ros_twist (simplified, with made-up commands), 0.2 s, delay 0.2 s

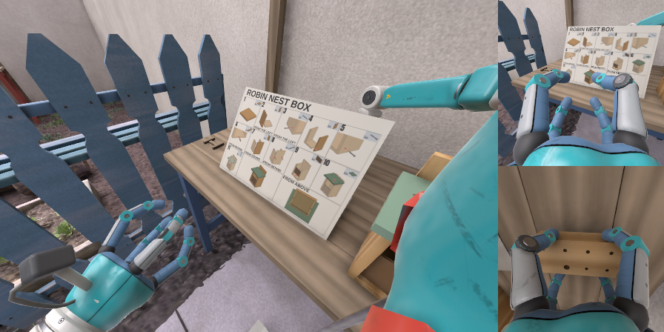R 270 -681 889, 0 9 -100, -67 -74 -7, 84, tips 0 -49 123, 47 0 123, 0 48 123, -47 0 123. L 337 -71 1019, 43 -90 0, -63 -30 71, 46, tips 0 30 123, 30 0 123, 0 -29 123, -29 0 123. Base. Head -42 38. Camera 140 -58 1250, 59 -53 -62, -67 -74 0

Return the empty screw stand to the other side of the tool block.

right_twist: {linear: {x: 0.003, y: 0.001, z: -0.023}, angular: {x: 0.00, y: 0.00, z: 0.00}}
right_gripper: {position: 0.069}
right_thumb: {thumb_x: 0.000, thumb_y: 0.000, thumb_z: 0.000}
right_index: {index_x: 0.000, index_y: 0.000, index_z: 0.000}
right_middle: {middle_x: 0.000, middle_y: 0.000, middle_z: 0.000}
right_ring: {ring_x: 0.000, ring_y: 0.000, ring_z: 0.000}
left_twist: {linear: {x: 0.000, y: 0.000, z: 0.000}, angular: {x: 0.00, y: 0.00, z: 0.00}}
left_gripper: {position: 0.046}
left_thumb: {thumb_x: 0.000, thumb_y: 0.000, thumb_z: 0.000}
left_index: {index_x: 0.000, index_y: 0.000, index_z: 0.000}
left_middle: {middle_x: 0.000, middle_y: 0.000, middle_z: 0.000}
left_ring: {ring_x: 0.000, ring_y: 0.000, ring_z: 0.000}
cmd_vel: {linear: {x: 0.000, y: 0.000}, angular: {z: 0.00}}
head: {pan: 0.00, tilt: 0.00}
